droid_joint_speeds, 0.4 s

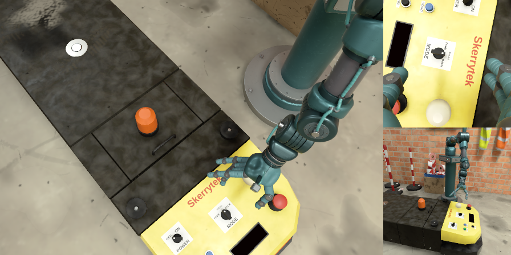R joints -70 82 85 13 -18 100, 326 638 470, 37 41 -83, 84 -52 12, 100, tips 0 -61 144, 35 102 129, 12 57 147, -12 58 146, -35 103 129. Camera 482 829 1350, 0 -40 -92, -100 -6 3

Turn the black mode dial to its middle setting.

done
